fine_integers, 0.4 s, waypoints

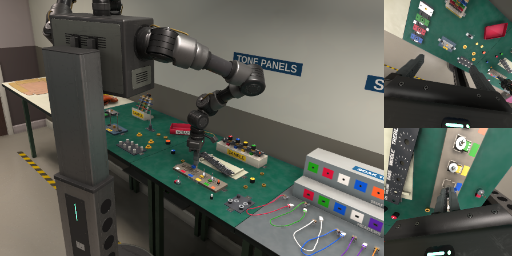R 275 -303 73, 0 0 -100, -97 -23 0, 7. L 564 386 521, 0 0 -100, 0 -100 0, 110. Base. Camera -901 -885 778, 82 43 -38, 47 -88 3
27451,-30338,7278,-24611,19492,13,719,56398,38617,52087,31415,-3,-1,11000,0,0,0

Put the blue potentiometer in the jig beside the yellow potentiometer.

27576,-30339,6760,-24609,19499,7,6,56410,38623,52086,31412,-4,5,11000,-11,-1,3
